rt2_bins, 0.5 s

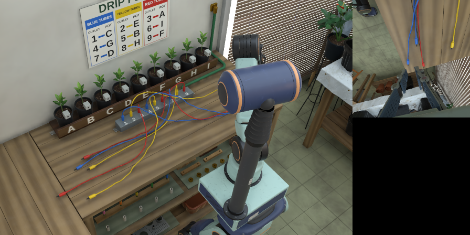R 360 -423 152, 3 -41 -91, 100 0 3, 26. Base. Camera -536 780 1486, 54 -41 -73, -58 -82 4

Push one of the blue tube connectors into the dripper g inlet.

0 122 86 69 141 134 98 208 128 128 128
